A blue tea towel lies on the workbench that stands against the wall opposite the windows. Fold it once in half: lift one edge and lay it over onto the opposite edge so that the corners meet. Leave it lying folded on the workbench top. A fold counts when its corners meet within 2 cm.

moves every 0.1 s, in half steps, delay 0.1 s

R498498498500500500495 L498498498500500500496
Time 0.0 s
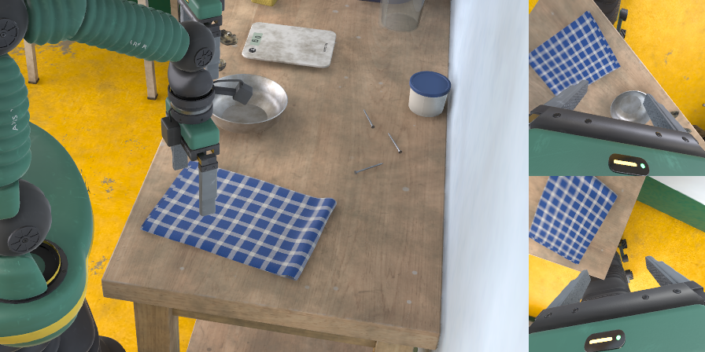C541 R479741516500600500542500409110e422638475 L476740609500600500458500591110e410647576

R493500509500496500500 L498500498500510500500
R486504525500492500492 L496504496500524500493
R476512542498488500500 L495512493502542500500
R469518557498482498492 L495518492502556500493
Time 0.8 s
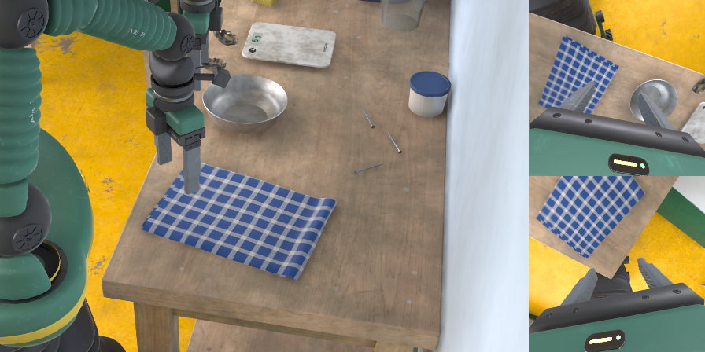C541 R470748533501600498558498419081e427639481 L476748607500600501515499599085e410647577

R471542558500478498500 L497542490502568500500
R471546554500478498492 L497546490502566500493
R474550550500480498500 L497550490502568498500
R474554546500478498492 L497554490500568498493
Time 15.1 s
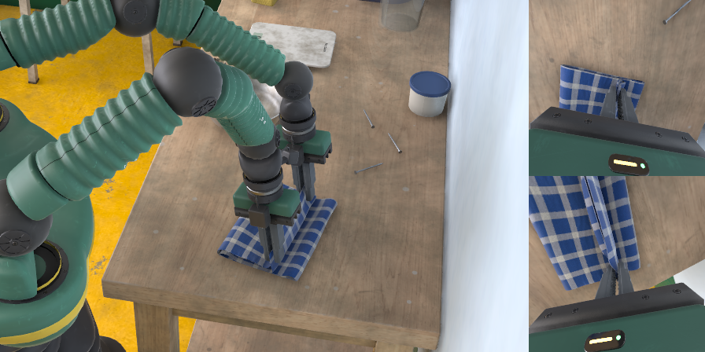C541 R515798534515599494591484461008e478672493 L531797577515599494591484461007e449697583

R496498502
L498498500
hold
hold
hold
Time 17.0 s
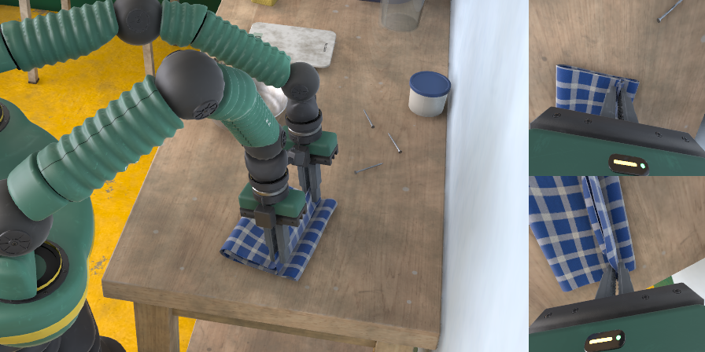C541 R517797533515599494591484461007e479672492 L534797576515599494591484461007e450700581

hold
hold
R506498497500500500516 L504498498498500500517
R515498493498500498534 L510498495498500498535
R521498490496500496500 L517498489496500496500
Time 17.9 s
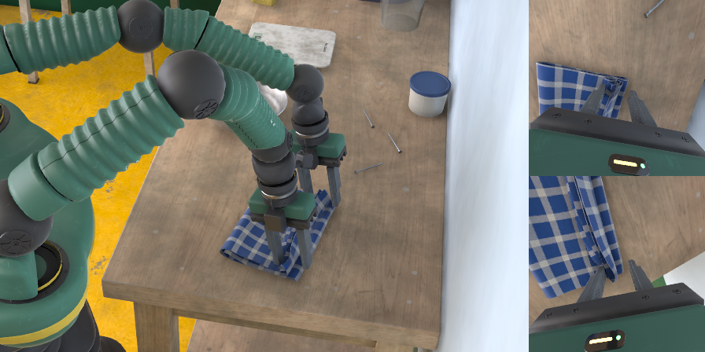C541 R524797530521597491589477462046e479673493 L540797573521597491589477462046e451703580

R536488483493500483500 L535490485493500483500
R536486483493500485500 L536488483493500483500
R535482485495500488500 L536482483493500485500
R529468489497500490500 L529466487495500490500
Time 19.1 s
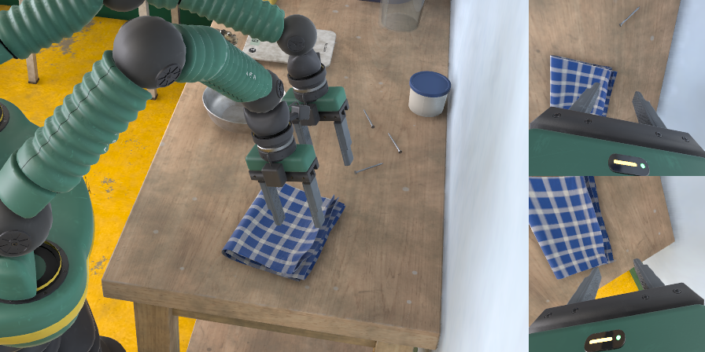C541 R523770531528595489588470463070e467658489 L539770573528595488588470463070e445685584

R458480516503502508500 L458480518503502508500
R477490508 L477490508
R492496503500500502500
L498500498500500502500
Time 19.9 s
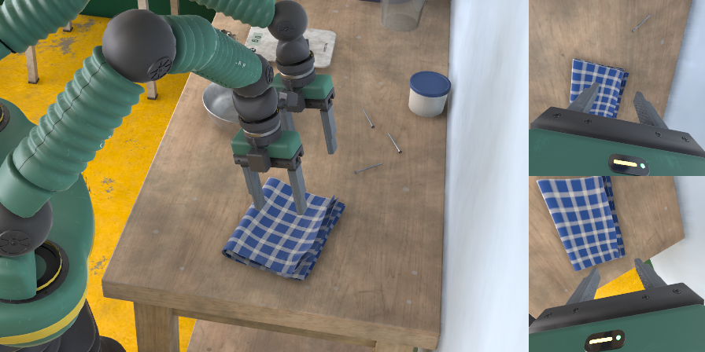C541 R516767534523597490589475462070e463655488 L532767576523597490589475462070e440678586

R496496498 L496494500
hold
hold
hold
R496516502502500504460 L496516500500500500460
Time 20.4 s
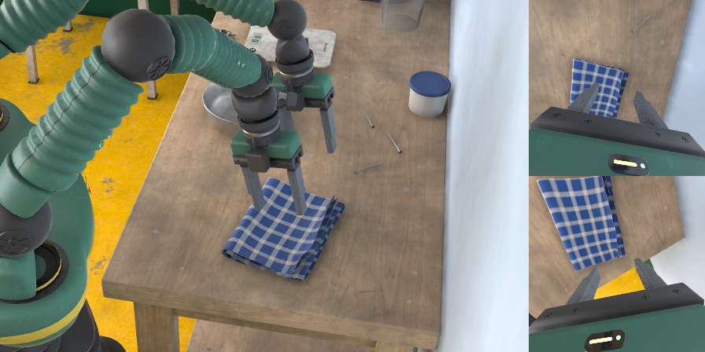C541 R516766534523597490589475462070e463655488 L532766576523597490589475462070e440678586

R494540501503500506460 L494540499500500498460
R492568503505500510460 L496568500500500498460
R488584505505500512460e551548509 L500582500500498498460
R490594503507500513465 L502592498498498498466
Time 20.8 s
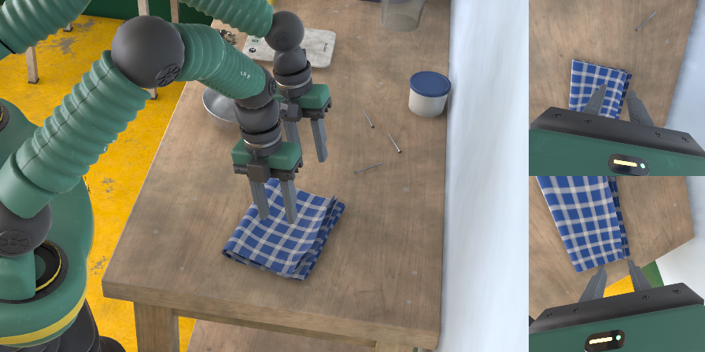C541 R515774534519598492590480461035e468659489 L531774576524597490589474461034e441681587

R496592500507500513500 L508588495
R505576494507500513500 L515574493
R515556491505500510500 L521554490500500496500
R523534488503500506500 L525530486
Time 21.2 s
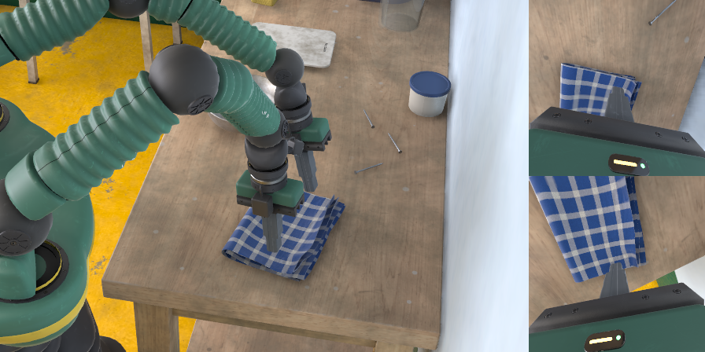C541 R514793535509600496591490461000e478670490 L533793576524596489589473462000e446691587

R525516486 L530512483
R527504484 L532502483
R527498486 L531500485
R525500488 L527502488
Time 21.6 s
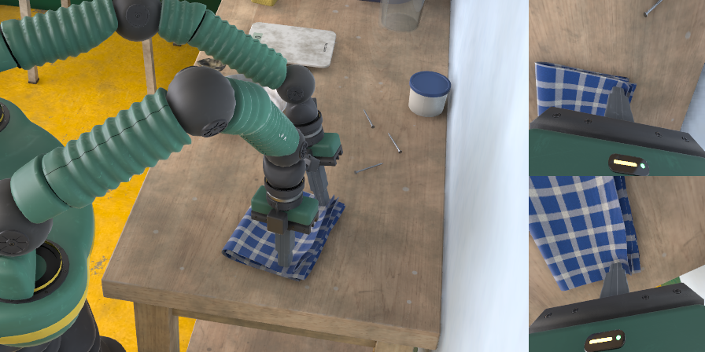C541 R520799532506600497592494460000e483676488 L540798573525596489588472462000e450700583

R521502490 L521506490
R513506493 L513508493
R506506497 L506510497
R500506500 L500510498
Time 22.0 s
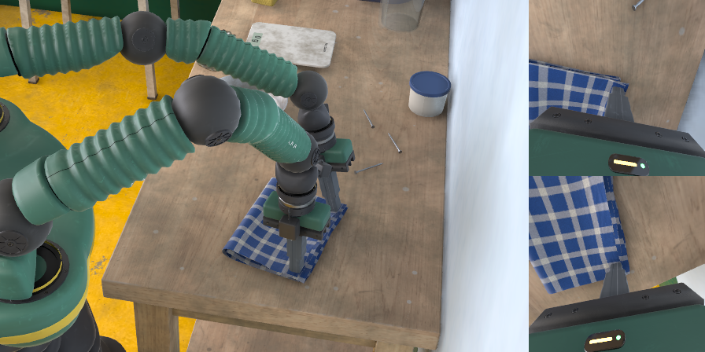C541 R525800530506600497592494460000e485678486 L545799570526596489588472462000e453709578

R500504500 L498506500
hold
hold
hold
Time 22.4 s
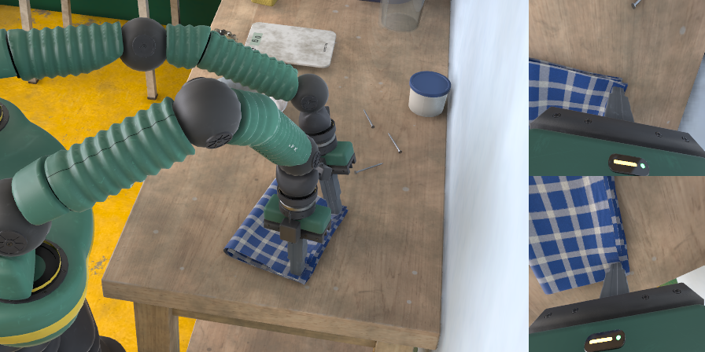C541 R525801529506600497592493460000e485679486 L545800570526596489588472462000e453711577

R498488500 L498492500
R498472500500500500512 L496476500500500500512
R496448502500500498500 L494450501500500502500
R488428505498500496526e477460488 L488426505500500502531
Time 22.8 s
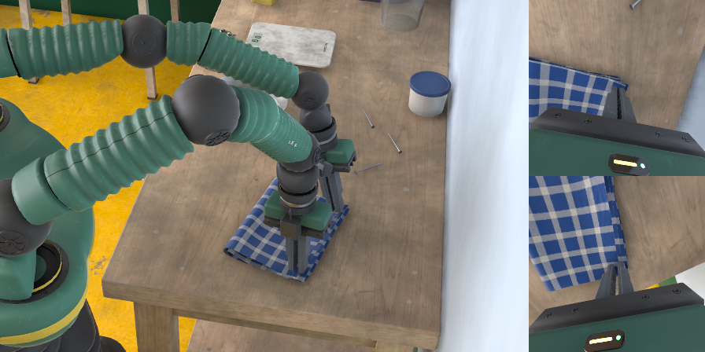C541 R525798529506600497592493460012e484678486 L546798570526596489588472462010e453709578

R473410510499500494500 L473410510
R461404515497500492530 L459404514502500502530
R444410523497498492500 L442408523502500504500
R431424530497500494524 L431420528502502504524
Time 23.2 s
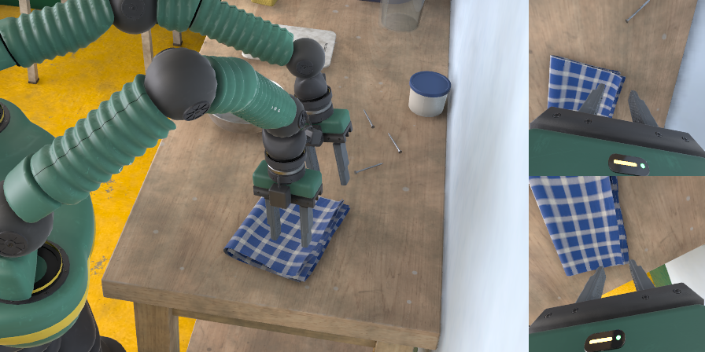C541 R520780532511599496591488461054e476666484 L540780572524596490589474462055e449694581

R431442530497500494500 L429440530
R435460528496500496510 L433458526500500504510
R448476520496500498500 L448476522
R465486513 L463488515
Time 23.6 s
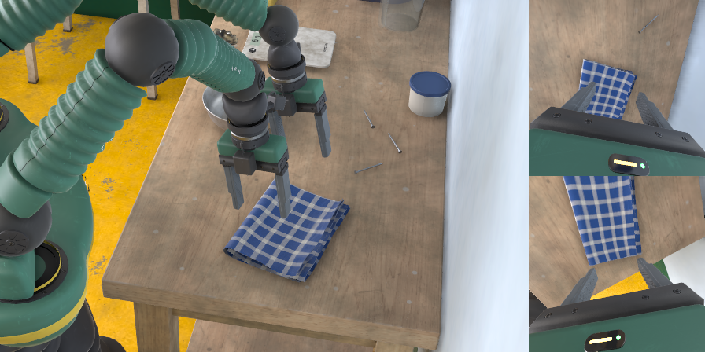C541 R506769538516599494591483461080e465656487 L527769578523597491589475462080e439676587

R483494507500500500500 L482494504
L494496499
hold
L498498498
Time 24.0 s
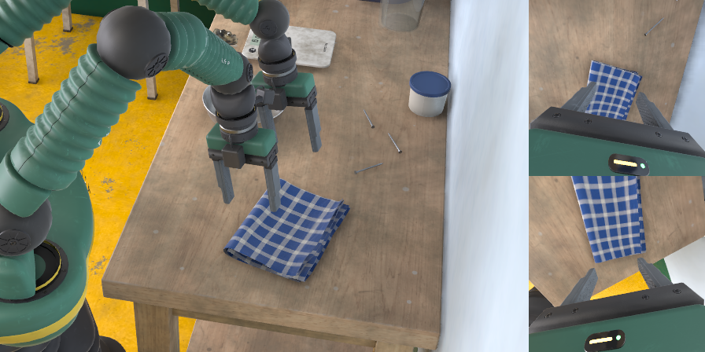C541 R503768539516598493591482461080e462654488 L524768580522597491589476462080e435673589

hold
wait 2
L500498498
hold
hold
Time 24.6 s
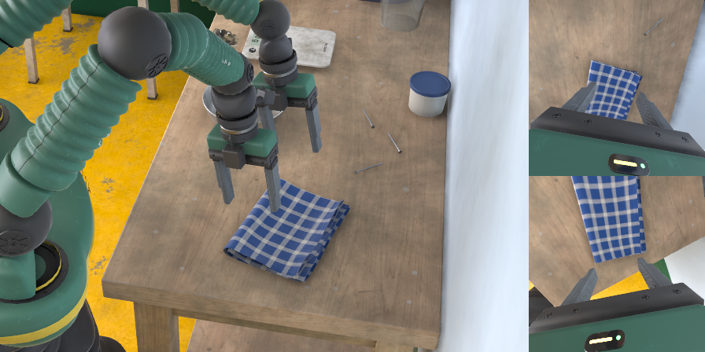C541 R503769539516598493591483461080e462654488 L524768579522597491589476462080e436673588

L498496500
hold
hold
hold
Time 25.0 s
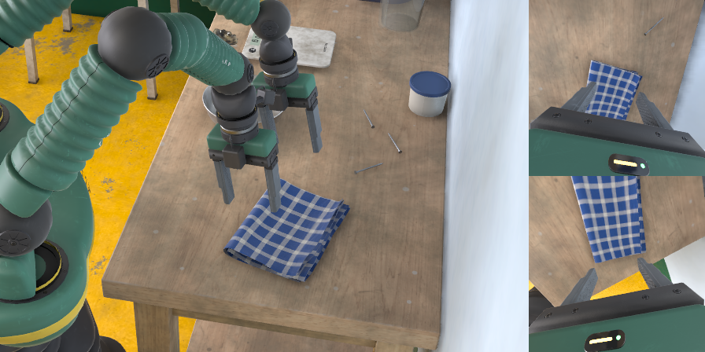C541 R503769539516598493591483461080e462654488 L524768580522597491589476462080e436673588

hold
hold
hold
hold
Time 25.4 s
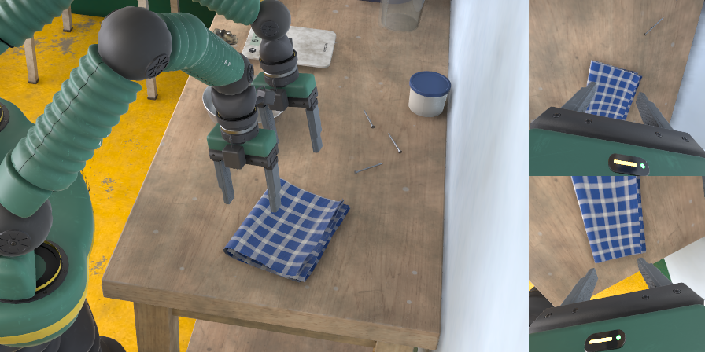C541 R503769539516598493591483461080e462654488 L524768580522597491589476462080e436673588

done
